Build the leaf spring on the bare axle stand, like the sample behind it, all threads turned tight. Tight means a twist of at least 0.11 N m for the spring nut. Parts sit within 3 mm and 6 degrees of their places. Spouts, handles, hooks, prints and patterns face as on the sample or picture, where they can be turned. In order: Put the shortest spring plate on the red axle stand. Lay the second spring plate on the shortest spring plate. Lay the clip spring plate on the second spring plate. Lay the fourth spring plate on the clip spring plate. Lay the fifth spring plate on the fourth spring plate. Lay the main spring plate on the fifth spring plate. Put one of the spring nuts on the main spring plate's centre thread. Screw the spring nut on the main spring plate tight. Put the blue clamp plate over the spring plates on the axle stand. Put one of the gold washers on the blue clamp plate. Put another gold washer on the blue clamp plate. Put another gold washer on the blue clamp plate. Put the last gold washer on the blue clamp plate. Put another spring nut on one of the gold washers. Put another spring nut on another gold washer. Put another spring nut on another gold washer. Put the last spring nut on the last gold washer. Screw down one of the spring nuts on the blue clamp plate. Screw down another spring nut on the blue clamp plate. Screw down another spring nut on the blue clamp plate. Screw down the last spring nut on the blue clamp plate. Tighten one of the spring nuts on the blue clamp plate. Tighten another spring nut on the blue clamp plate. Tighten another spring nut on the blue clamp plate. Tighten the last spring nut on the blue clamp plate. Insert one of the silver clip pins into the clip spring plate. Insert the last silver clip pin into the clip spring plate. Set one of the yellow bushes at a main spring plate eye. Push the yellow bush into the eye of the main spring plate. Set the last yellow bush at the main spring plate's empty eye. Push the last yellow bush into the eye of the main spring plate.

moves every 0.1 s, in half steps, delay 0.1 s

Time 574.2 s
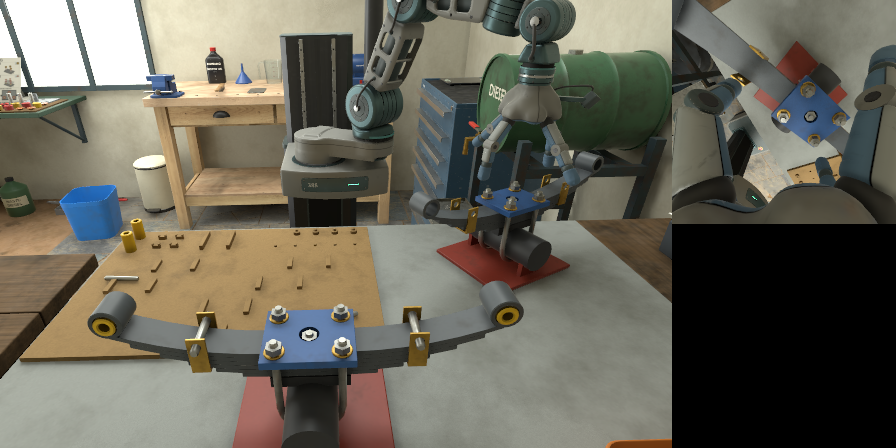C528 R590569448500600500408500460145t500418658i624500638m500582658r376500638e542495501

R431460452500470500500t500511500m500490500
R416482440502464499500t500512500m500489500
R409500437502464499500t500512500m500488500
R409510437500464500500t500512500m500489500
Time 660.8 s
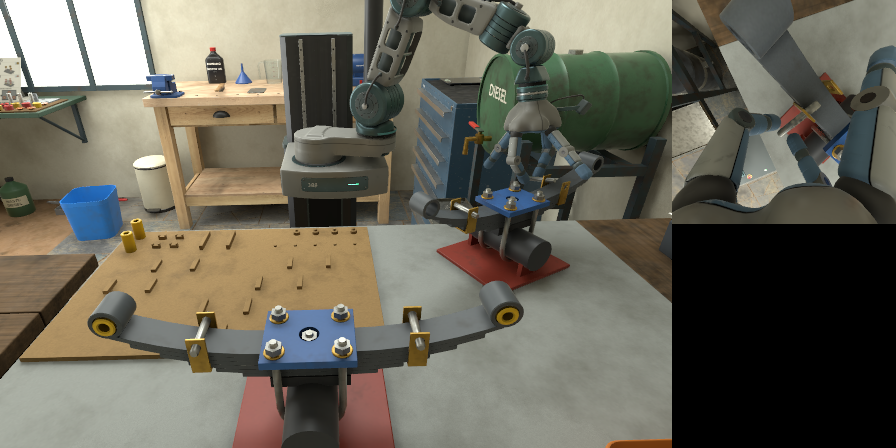C528 R606583466510598481411500454019t500481657i623500639m500519657r377500639e545493518

Rr499500499
R500500500
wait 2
R502500499
R503502501
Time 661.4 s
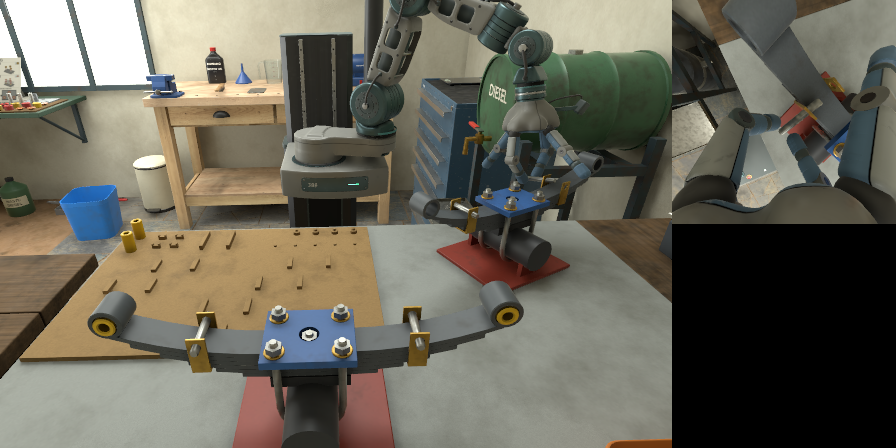C528 R606583466510597480411500454019t500481657i624500639m500519657r376500638e545493519

hold
R500500500
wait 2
Rt500505500m500495500
hold
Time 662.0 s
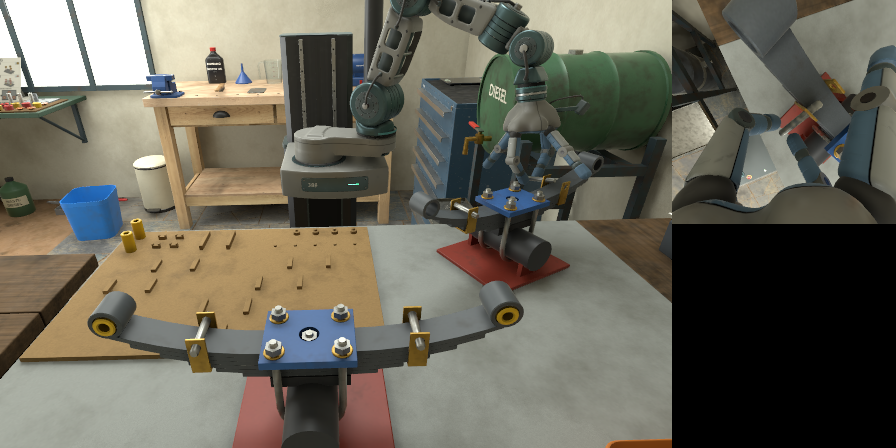C528 R606583466510597480411500454019t500481657i624500639m500519657r376500638e545493518

Rt500505500m500495500
Rt500505500m500495500
Rt500505500m500495500
Rt500501500m500499500
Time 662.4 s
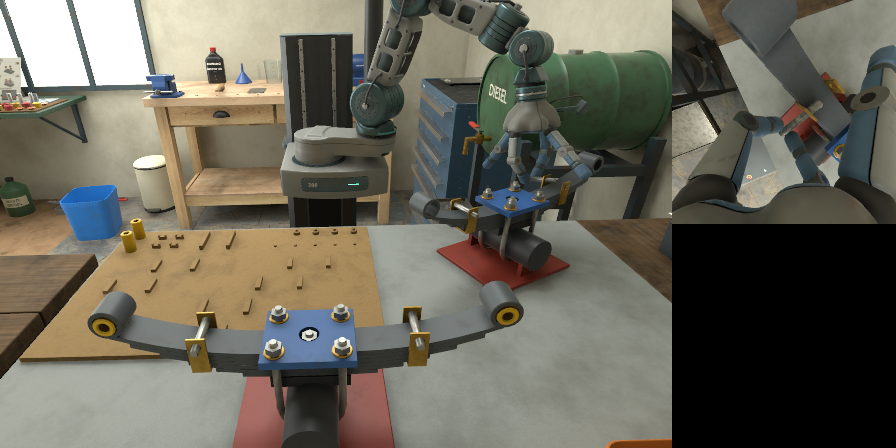C528 R606583466510597480411500454008t500486658i624500639m500514658r376500638e545493518

Rt500508495i499500501m500486492r502500501
Rt500517488i496500504m500473481r505500504
Rt500523484i493500506m500465473r507500506
Ri493500506r507500505
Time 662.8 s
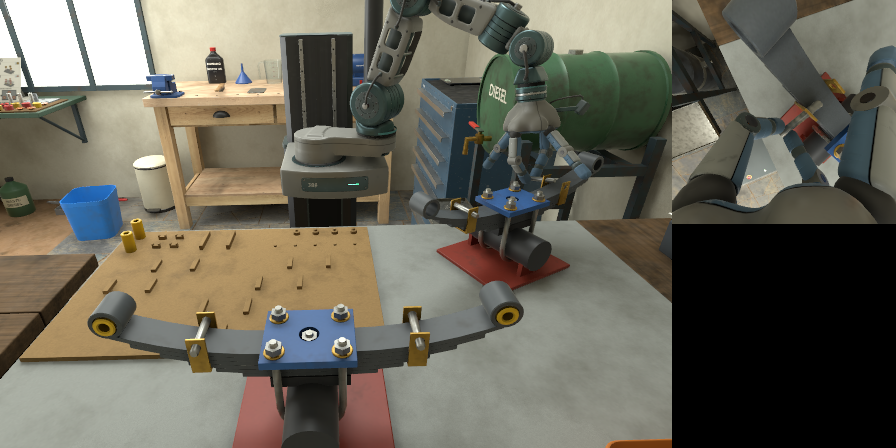C528 R606583466510597480411500454004t500489657i623500639m500512657r378500640e545493518

Rt500521486i493500506r507500505
Ri493500505r507500505
Ri493500505r507500505
Rr507500505
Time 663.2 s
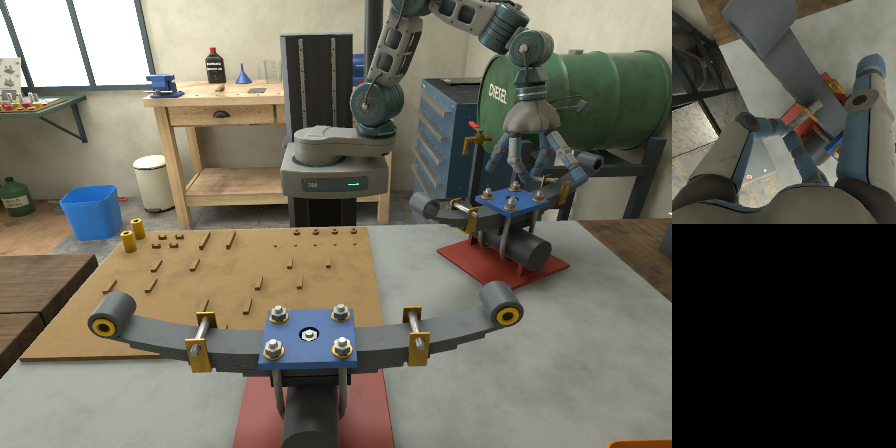C528 R606583466510597480411500454003t500489656i613500647m500511657r387500646e545493518

R501498497505498504500i493500504r507500505
R502494496512498507500r507500504
R503492491518498510500i494500503r508500504
R504490488524496511500i494500503r507500504
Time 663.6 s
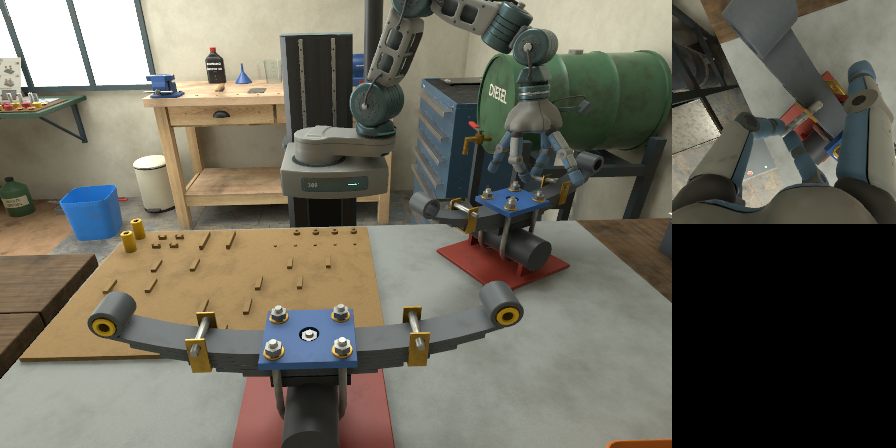C528 R606583466508598484412500453003t500489656i607500651m500511657r394500651e546493516

R504492488524496511500i494500503r506500503
R504494488518496510500i494500503
R504496488512498507500
R506498487507500503500
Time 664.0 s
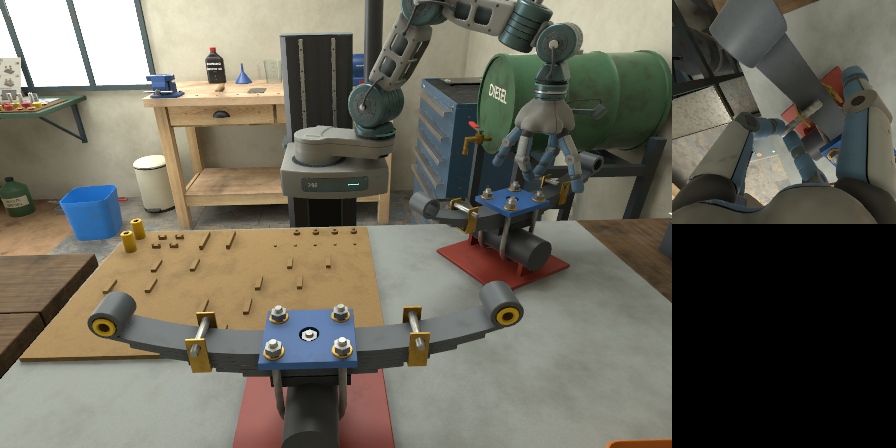C528 R607581464500600500413500451003t500489656i600500654m500511657r401500655e551497507

R505498490
hold
hold
hold
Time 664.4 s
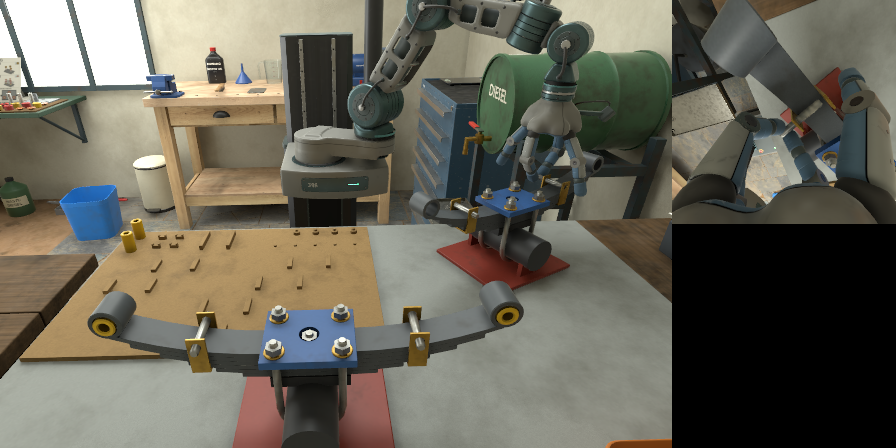C528 R608581462499600503413500451003t500489656i598500655m500511657r402500655e553499503

hold
R500500500496504498500
R502502499493506497500
R502500496493504497500
R505500492
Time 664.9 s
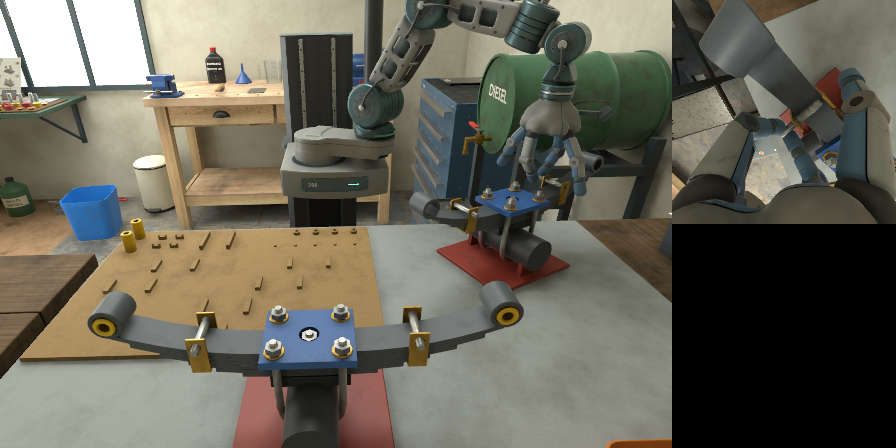C528 R608581462500600500412500453003t500489656i598500655m500511657r402500655e552499505

R505500490
R505500492
R504498495
hold
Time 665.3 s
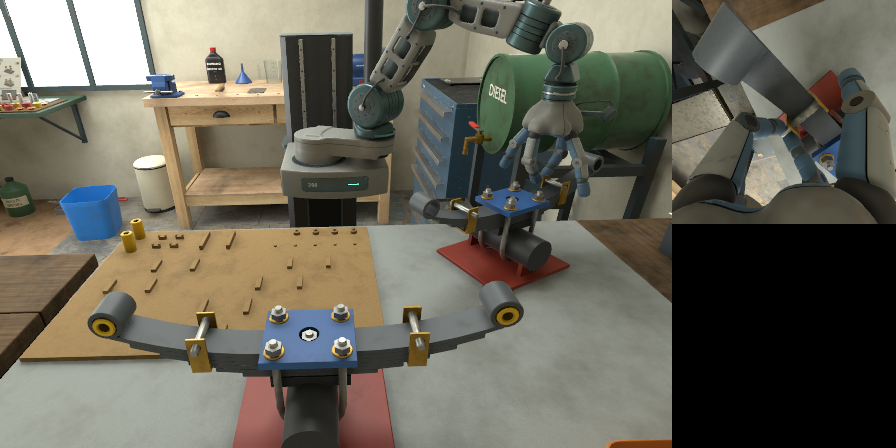C528 R609581460500600499412500453003t500489656i598500655m500511657r402500655e553499504

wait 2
R498500501t500511494m500481488
Rt500499500m500499500
Rt500498500m500502500
Rt500496500m500504500
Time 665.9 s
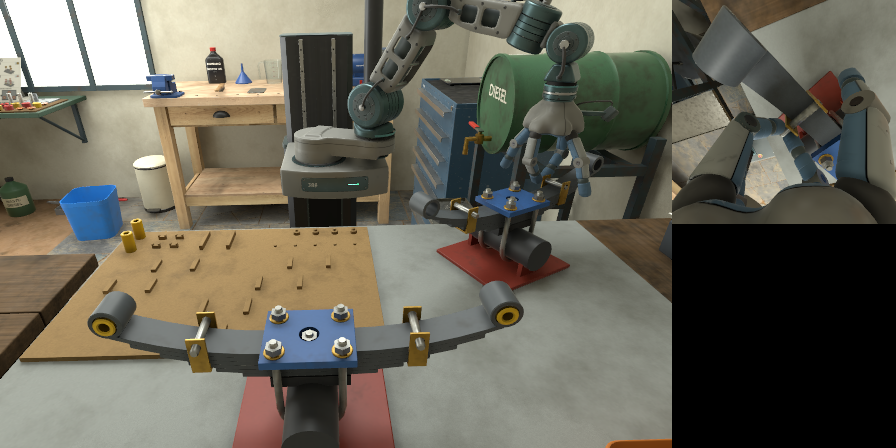C528 R609581460501600499412500453004t500488656i598500655m500512657r402500655e553499504

Rm500504499
hold
Rt500498500i510500495m500503500r490500495
Rt500498501i517500490r485500491
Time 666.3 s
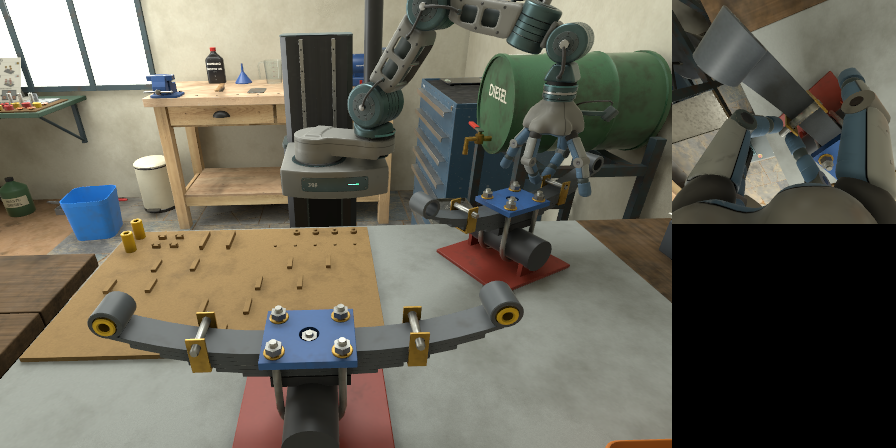C528 R609581460501600499412500453012t500485656i598500655m500516657r402500655e553499504

Rt500498501i520500487r485500491
Rt500498501r486500490
Ri511500491r489500492
Ri507500494r491500493
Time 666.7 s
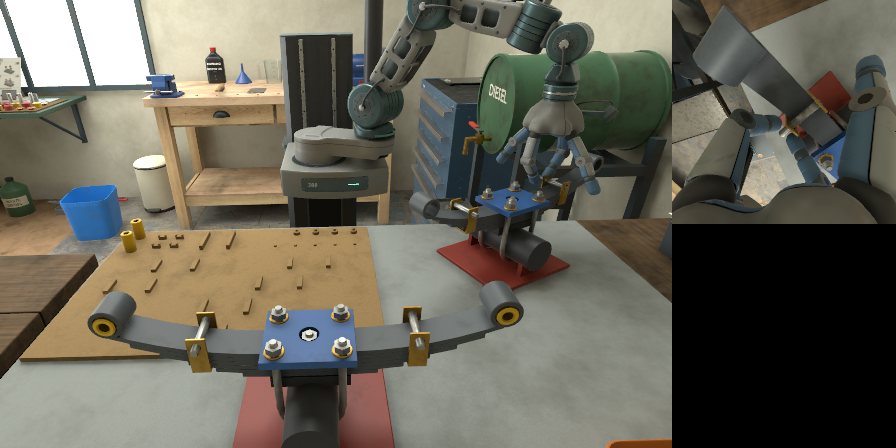C528 R609581460501600499412500453016t500483657i616500644m500518657r387500647e553499504

Rr494500495
Ri503500498r495500496
hold
hold
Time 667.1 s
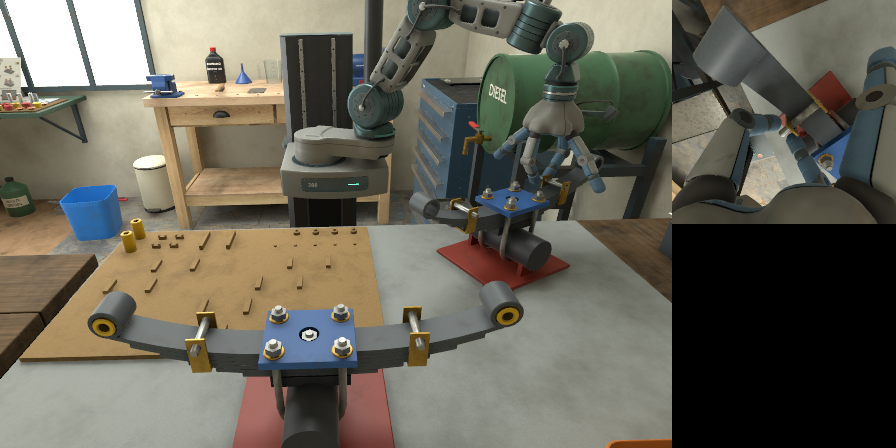C528 R609581460501600499412500453017t500482657i623500639m500518657r378500640e553499504

R495500508
R489500516503502501500
R487498520
R488498518
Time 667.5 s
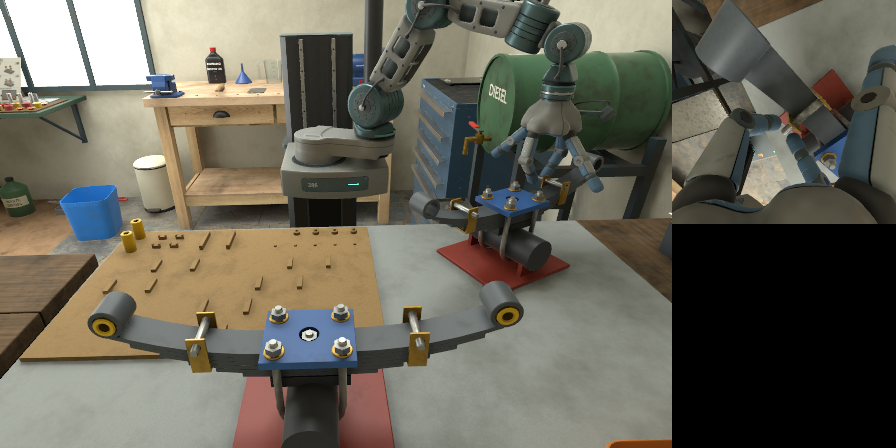C528 R608581462501600500411500454017t500482657i624500638m500518657r376500638e552499505

R493498512
hold
R500500500501500502500
hold
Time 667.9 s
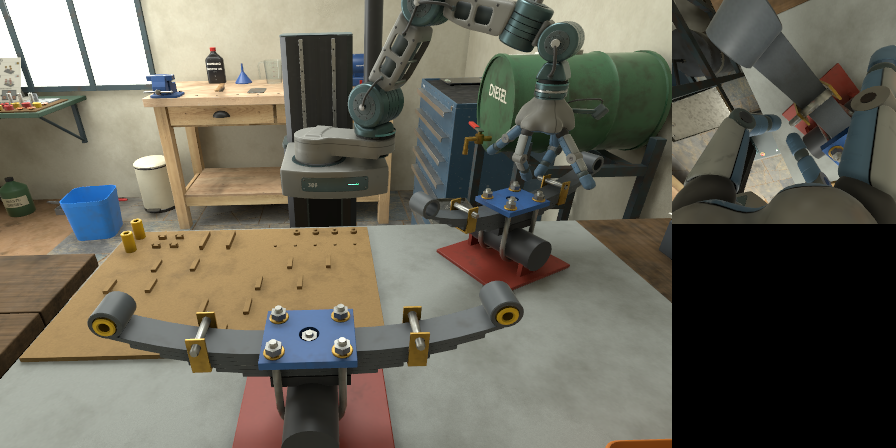C528 R607581464500600500411500454017t500482657i624500638m500518657r376500638e551497507

hold
Rt500505500m500496500
hold
Rt500505500m500496500
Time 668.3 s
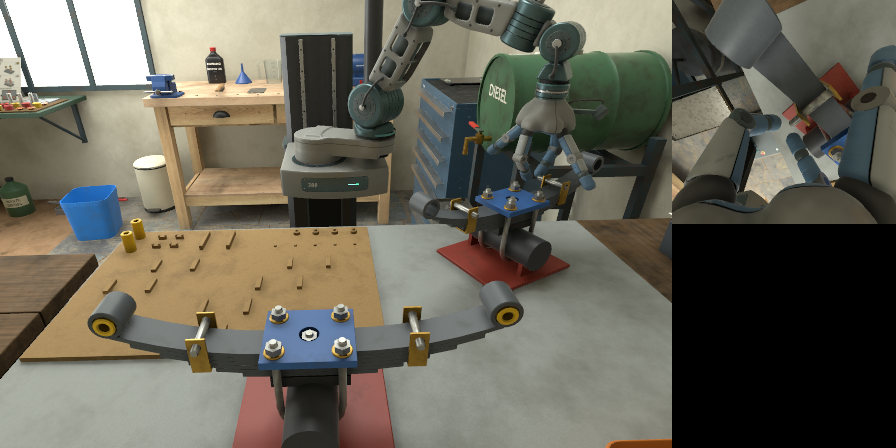C528 R607581464500600501411500454016t500482657i624500638m500518657r376500638e551498506

Rt500505500m500496500
Rt500505500m500496500
Rt500505500m500496500
Rt500505500m500496500
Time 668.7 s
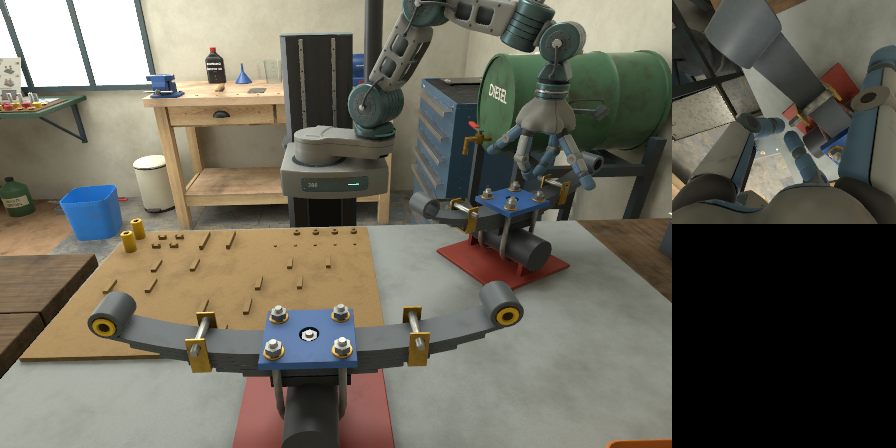C528 R607581464500600501411500454004t500489658i624500638m500513657r376500638e551498506

Rm500496500
Rm500495500
Rt500505498m500494497
Rt500509495i495500505m500488493r506500505
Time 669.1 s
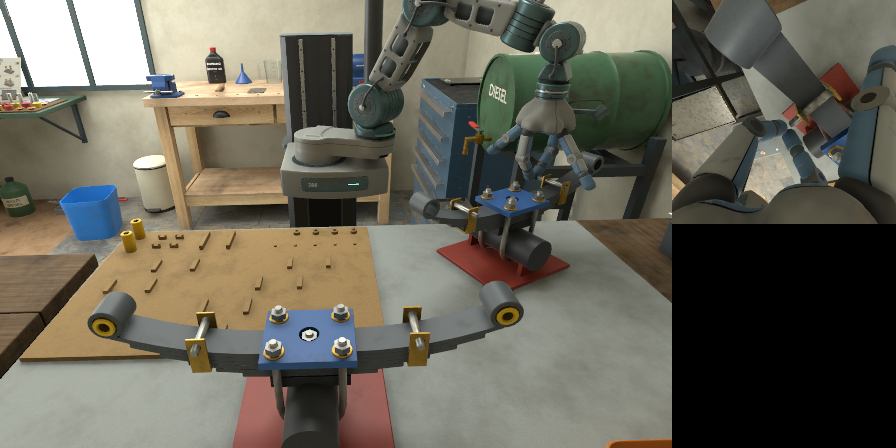C528 R607581464500600501411500454000t500493658i624500638m500509658r376500638e551498506

Rt500505498i493500506m500494497r507500506
Rt500504498i493500506
Rt500503498m500495497r507500505
R502500496i497500503m500495497r506500505
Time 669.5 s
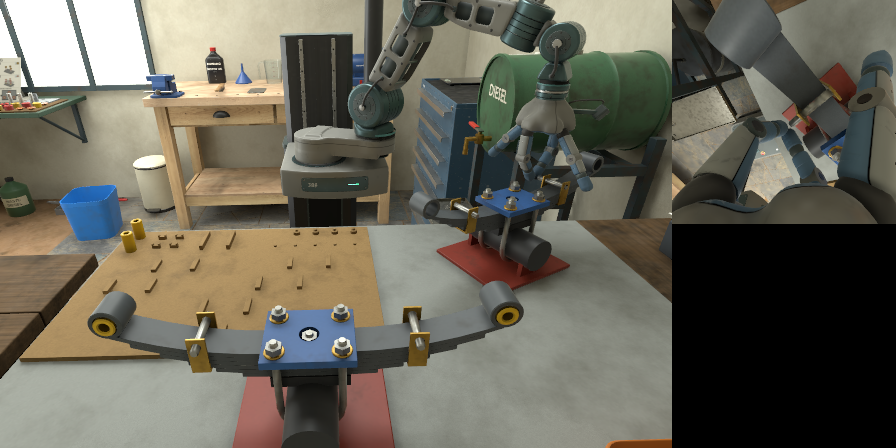C528 R607581464500600500411500454000t500494658i618500643m500509658r381500643e551498506

R505500490t500503498r506500504
R506500487t500503498
R507500488i501500499m500496497r501500500
Rr501500500
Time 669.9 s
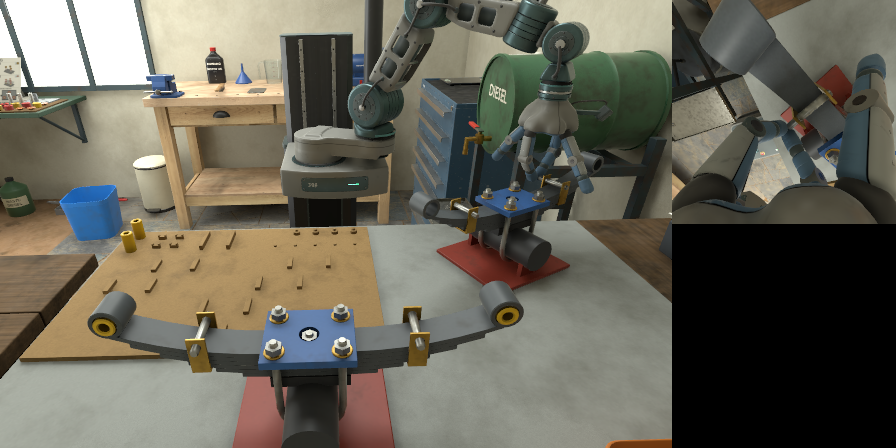C528 R608581462500600501411500454000t500494658i615500646m500509657r388500648e552498505

R501500497m500496498
Rt500502499m500496498
hold
hold
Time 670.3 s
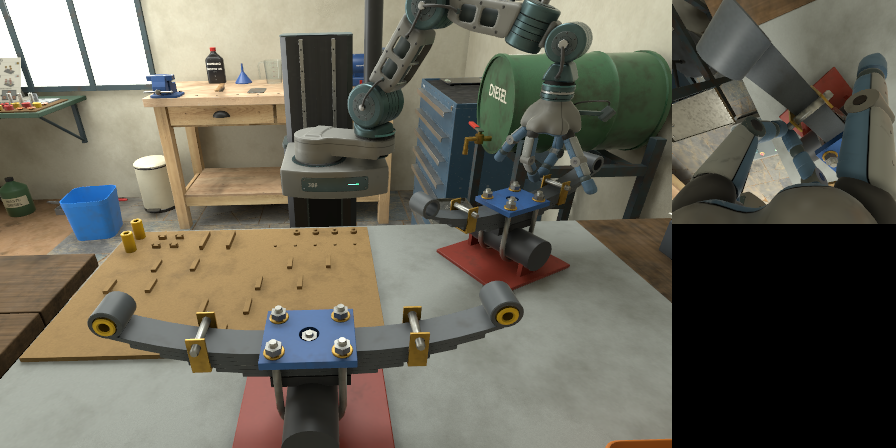C528 R608581462500600501411500454000t500494657i617500645m500509657r389500648e553499504

R501500497
R504500495
R502500496
Rm500496498
hold
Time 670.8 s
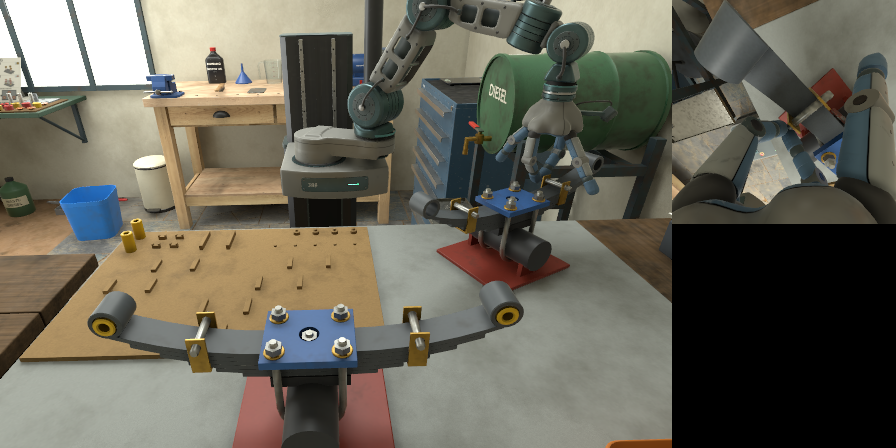C528 R609581461500600501411500454000t500494657i617500645m500509657r389500648e553499504

hold
R497494507t500501499m500497498r499500500
R493486512t500496500i502500498m500502499r496500498
R494472509t500485500i505500495m500512500r491500494
R498464504t500480501m500518501r489500492
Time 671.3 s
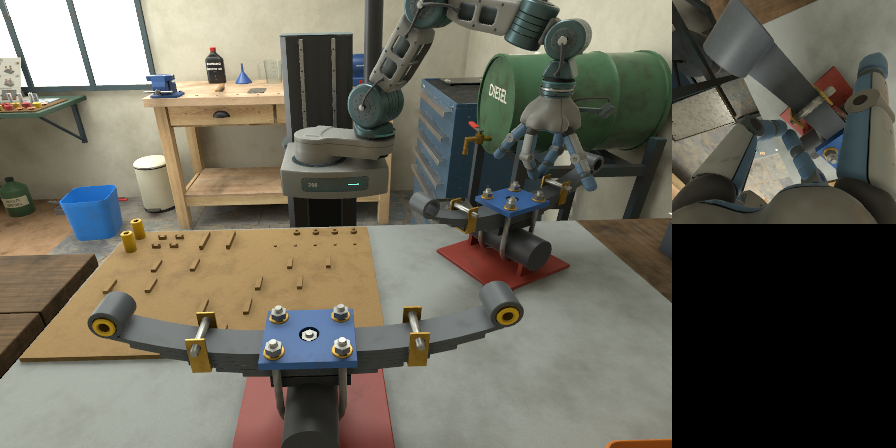C528 R608579462500600500411500454000t500492657i617500644m500510657r387500647e552498505

R500474500t500483500i505500495m500517501r491500492
Ri504500496m500510500
Rm500504500
hold
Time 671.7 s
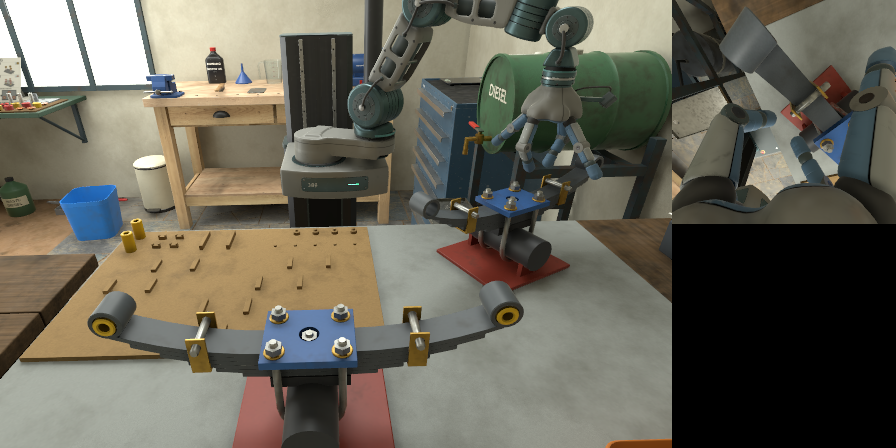C528 R608575463500600500411500454035t500473657i623500639m500527657r377500639e551498506

hold
R500494500t500504500m500496500
R502486496m500495500
R510476482t500504500
R518470462t500505500m500495500
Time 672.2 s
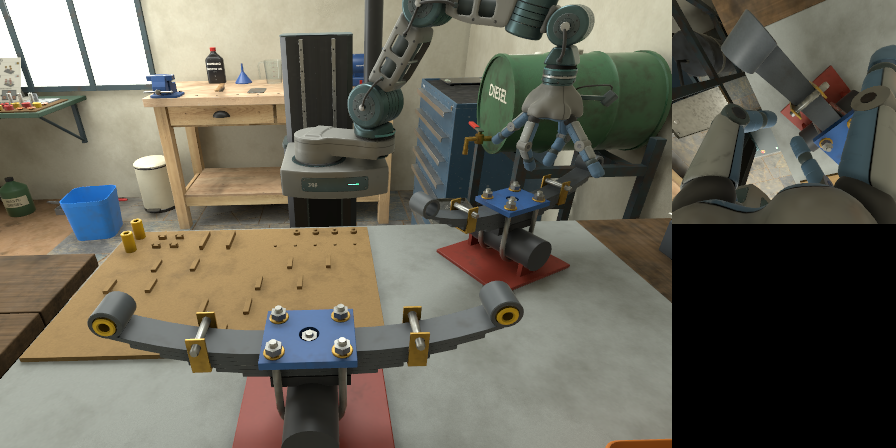C528 R608573462500600500411500454031t500475657i624500638m500525657r376500638e551498505

R532474439m500495500
R541486424t500504500
R539514425t500506497i499500501m500490495r501500501
R533542436t500501500i500500499m500499500r500500499
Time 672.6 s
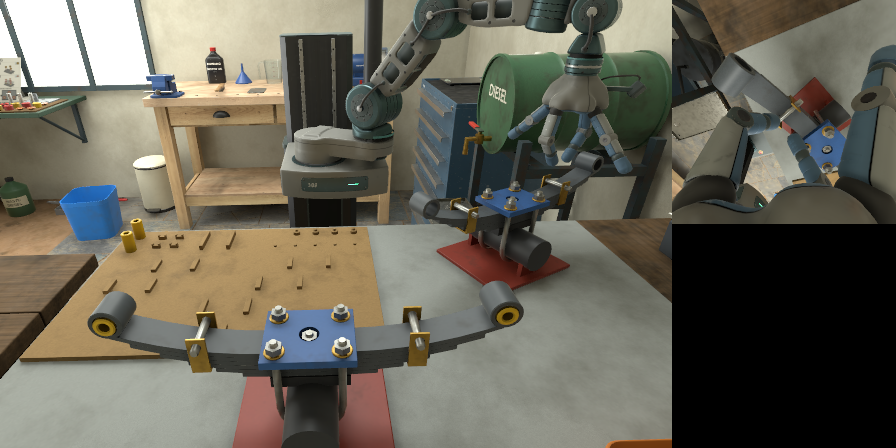C528 R614568451500600501411500454021t500480657i624500638m500520657r376500638e558505495

R520556461t500506497i498500502m500490495r501500501
R510554482t500510495i495500505m500485492r505500504
R502538496t500512494i493500506m500482490r507500506
R500520500t500497502i501500499m500504502r499500499
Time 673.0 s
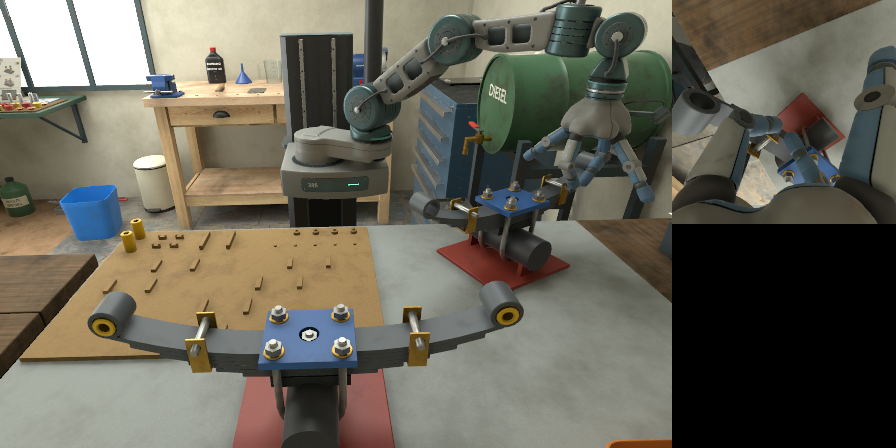C528 R619578441499600501411500454005t500486654i622500640m500510653r377500639e563515486

R500508500t500491505i504500496m500513507
hold
Rt500496502
hold
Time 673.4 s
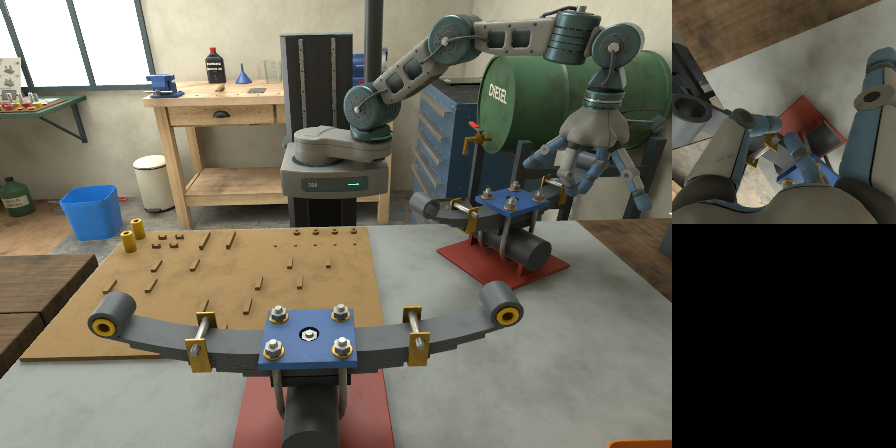C528 R619581441500600501411500454013t500483657i623500639m500515656r377500639e563515486

Rt500504500m500496500r499500499
Rm500496500
Rt500504500m500495500
Rt500504500m500496500
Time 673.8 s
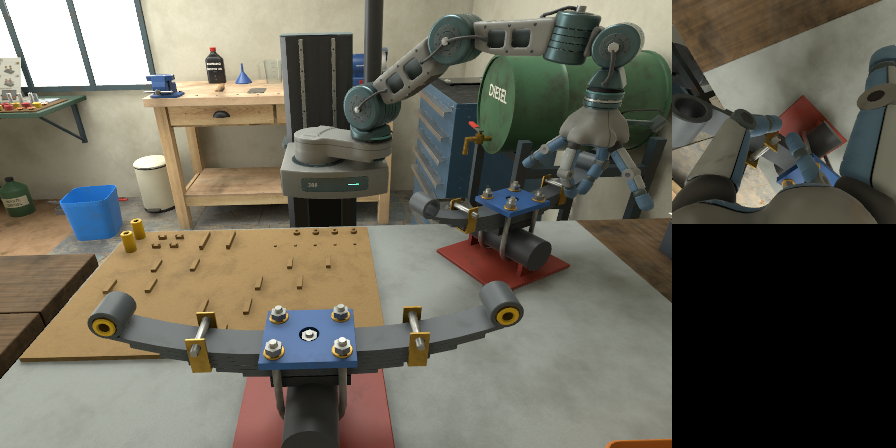C528 R619581441500600501411500454012t500484657i624500638m500515657r376500638e563515486

Rt500504500m500496500
Rt500505500m500495500
Rt500505500m500495500
Rt500505500m500495500
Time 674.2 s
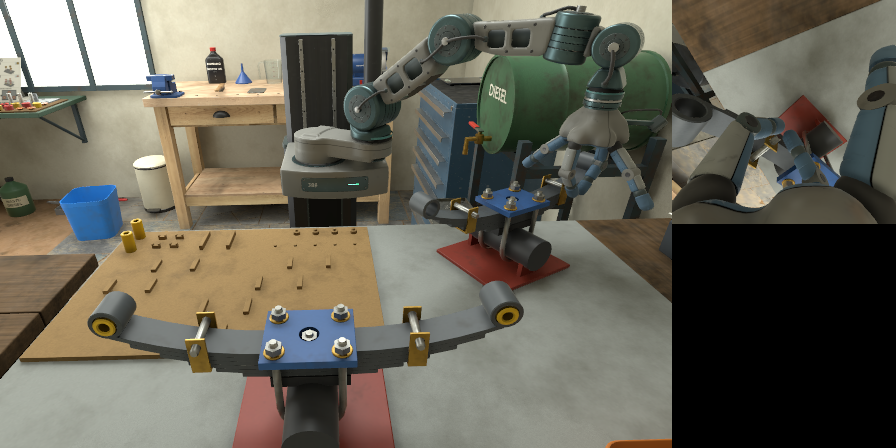C528 R619581441500600501411500454003t500489657i624500638m500511657r376500638e563515486

Rt500503499m500496498
Rt500513492i497500503m500479487r504500504
Rt500510494i493500506m500485491r507500506
Rt500503499m500495498
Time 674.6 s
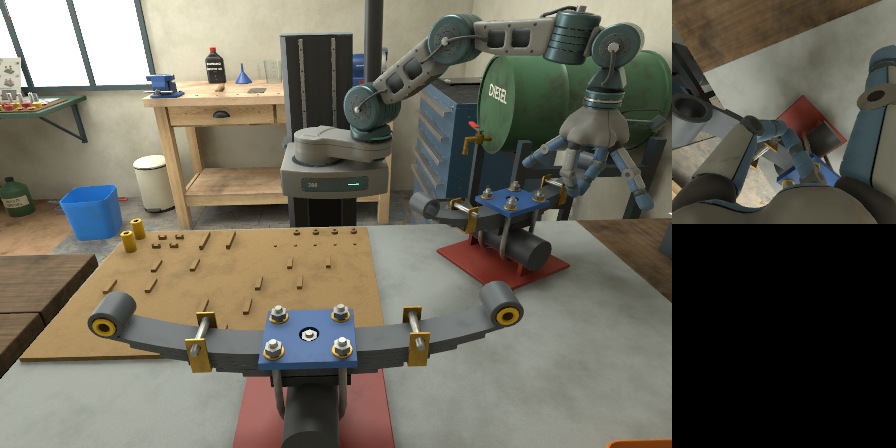C528 R619581441500600501411500454000t500493657i624500638m500507657r376500638e563515486

Rt500502499i493500505m500496498r507500505
Rt500502499i493500505m500496498r507500505
R498500501i494500504r507500505
R498500504
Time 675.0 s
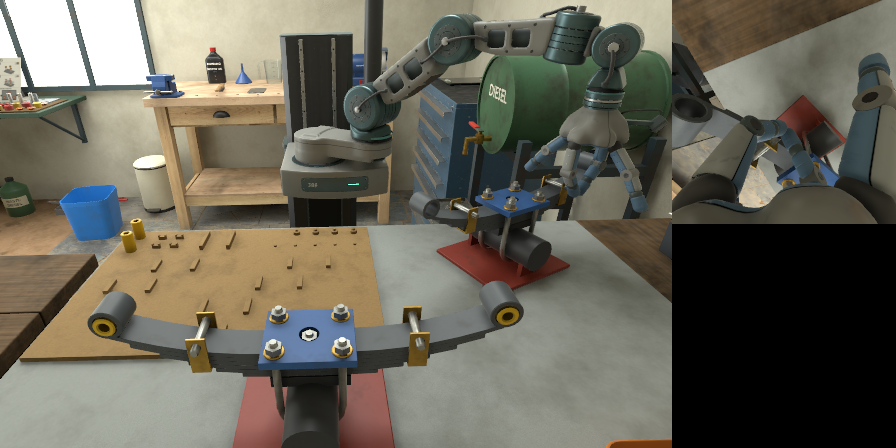C528 R619581441500600501411500454000t500492657i615500645m500508657r385500645e563515486

R498500504t500502498i497500502
Rr501500500
Ri499500501m500496498
Rt500502499r499500500
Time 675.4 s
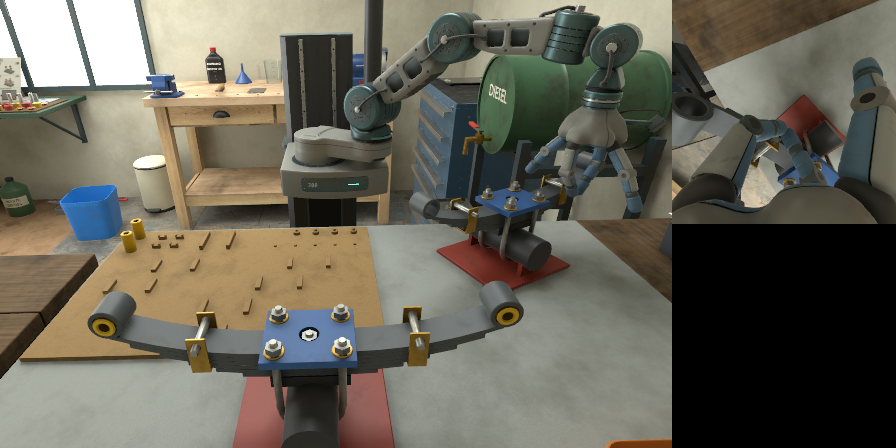C528 R619581442500600501411500454000t500492657i611500648m500507657r390500649e563514487

Rr499500500
hold
R498498501m500497498
R498498504
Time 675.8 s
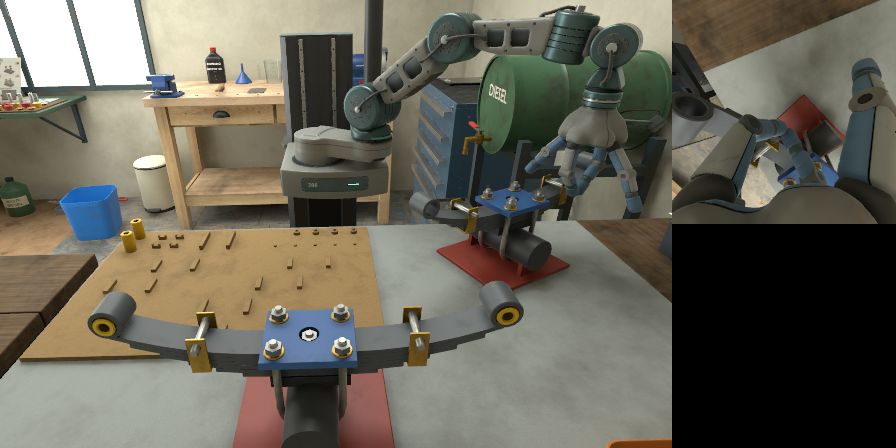C528 R618581442500600501411500454000t500491657i611500648m500507657r389500648e562514487

R496500505
hold
R498500501
hold
hold
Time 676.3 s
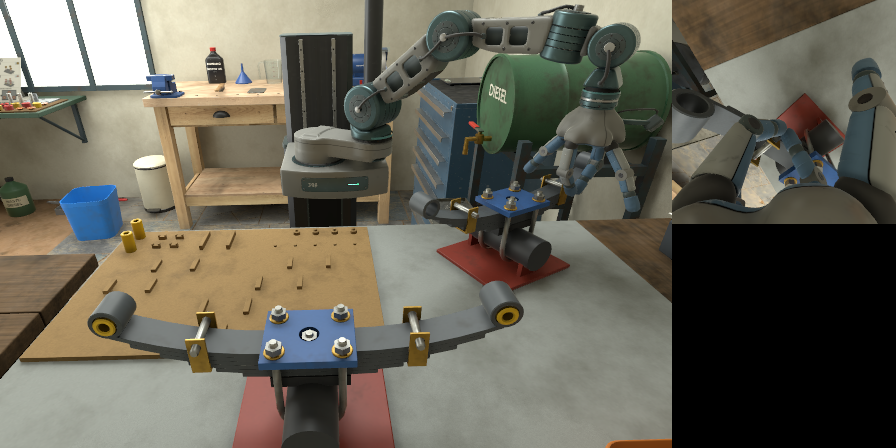C528 R618581443500600501411500454000t500492657i611500648m500508657r389500648e562513488

R499500503
hold
hold
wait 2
R503494493t500500499i502500499m500499498r498500499
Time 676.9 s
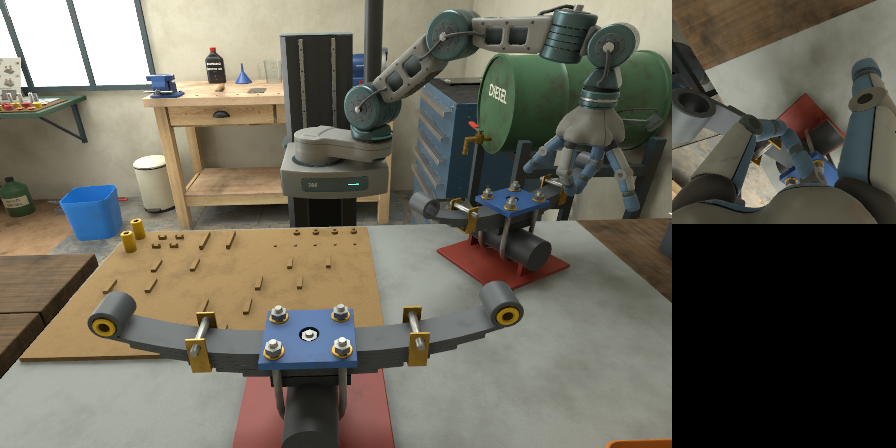C528 R618581443500600501411500454000t500492657i611500648m500508657r389500648e562513488

R507486488t500492500i506500496m500508500r494500495
R505474490t500483501i510500492m500517501r489500491
R501464497t500482501i511500491m500519501
R498474501r492500493
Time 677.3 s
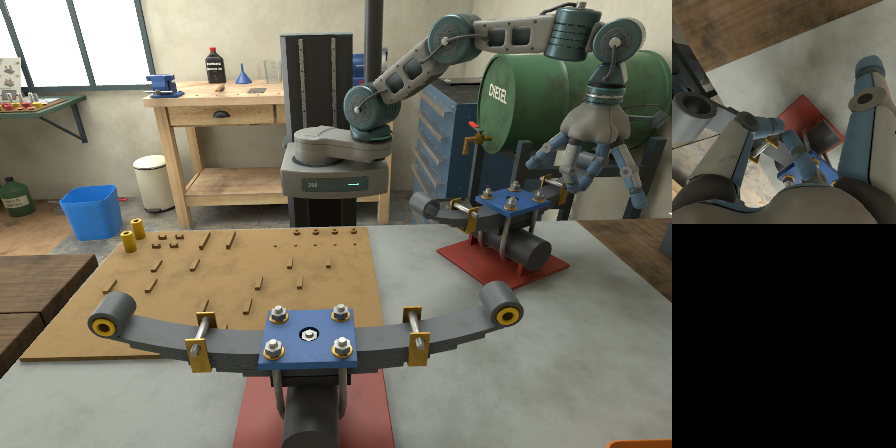C528 R619578441500600501411500454010t500485657i616500645m500513657r384500645e563515486

Rt500495500
R499500498
Re503504505
hold
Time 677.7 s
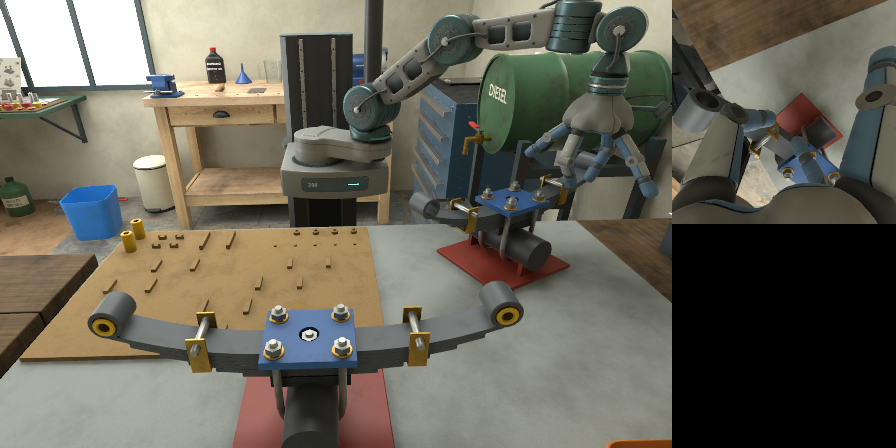C528 R619574441500600500411500454036t500473657i623500638m500527657r376500638e563515486

Rt500501500m500499500
hold
hold
R490494521t500505500m500495500
